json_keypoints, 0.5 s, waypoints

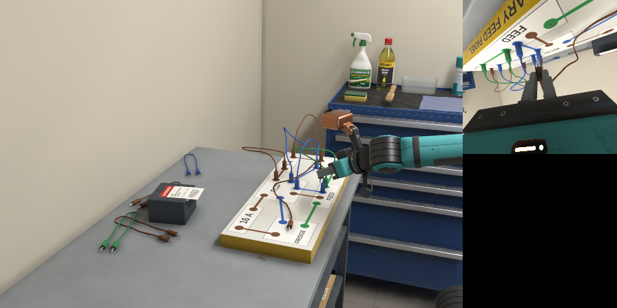R 412 -234 125, 56 -67 -49, 77 64 0, 12. Base. Camera 721 1123 703, -3 -93 -35, -100 4 -1
{"arm": {"points": [344.5, -153.7, 183.1, 399.8, -244.1, 124.6, 424.2, -223.5, 124.7]}, "base": [0.0, 0.0, 0.000]}

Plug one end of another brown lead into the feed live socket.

{"arm": {"points": [341.6, -155.1, 164.5, 401.7, -242.2, 106.9, 417.3, -229.0, 107.0]}, "base": [-0.2, 0.2, 0.000]}
